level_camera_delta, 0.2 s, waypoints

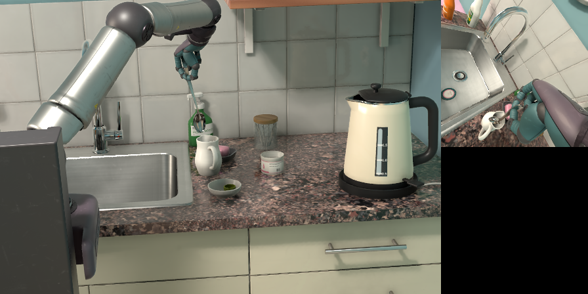R -102 434 1907, 9 99 9, -55 -3 83, 0, tips 19 37 106, 20 51 108, 7 45 62, -10 43 56, -22 42 50. Camera 920, -1 31 95, 100 3 0

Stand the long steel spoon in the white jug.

R501508521505512503501t502510495i501489492m500500500r500500500l500500500
